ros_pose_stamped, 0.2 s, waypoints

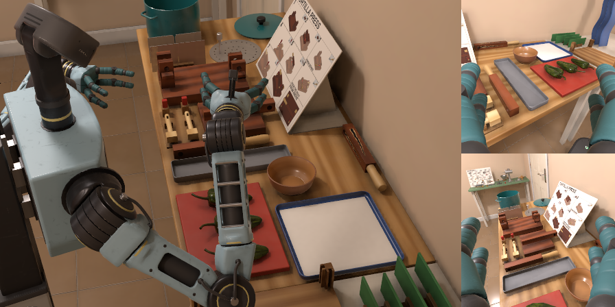R 433 3 415, 46 88 -13, 88 -47 -9, 112, tips 19 -66 131, 19 66 131, -19 66 131, -19 -66 131. L 258 408 228, 66 -74 -12, -73 -67 11, 112, tips 19 66 131, 19 -66 131, -19 -66 131, -19 66 131. Base. Camera -51 -1146 1201, 30 73 -61, 92 -40 -3
right_pose: {position: {x: 0.4331, y: 0.0029, z: 0.4145}, orientation: {x: -0.661, y: -0.361, z: -0.546, w: 0.368}}
right_gripper: {position: 0.1117}
right_thumb: {thumb_x: 0.0186, thumb_y: -0.0658, thumb_z: 0.1312}
right_index: {index_x: 0.0186, index_y: 0.0657, index_z: 0.1312}
right_middle: {middle_x: -0.0186, middle_y: 0.0657, middle_z: 0.1312}
right_ring: {ring_x: -0.0186, ring_y: -0.0657, ring_z: 0.1312}
left_pose: {position: {x: 0.2582, y: 0.4081, z: 0.2277}, orientation: {x: 0.698, y: -0.267, z: 0.590, w: 0.304}}
left_gripper: {position: 0.1117}
left_thumb: {thumb_x: 0.0186, thumb_y: 0.0661, thumb_z: 0.1310}
left_index: {index_x: 0.0186, index_y: -0.0662, index_z: 0.1310}
left_middle: {middle_x: -0.0186, middle_y: -0.0662, middle_z: 0.1310}
left_ring: {ring_x: -0.0186, ring_y: 0.0661, ring_z: 0.1310}
base: {forward: 0.0000, left: 0.0000, turn_left: 0.000}

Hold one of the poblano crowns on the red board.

right_pose: {position: {x: 0.4326, y: 0.0026, z: 0.4147}, orientation: {x: -0.660, y: -0.361, z: -0.547, w: 0.367}}
left_pose: {position: {x: 0.2578, y: 0.4079, z: 0.2279}, orientation: {x: 0.698, y: -0.268, z: 0.591, w: 0.304}}
base: {forward: -0.0002, left: -0.0001, turn_left: 0.000}
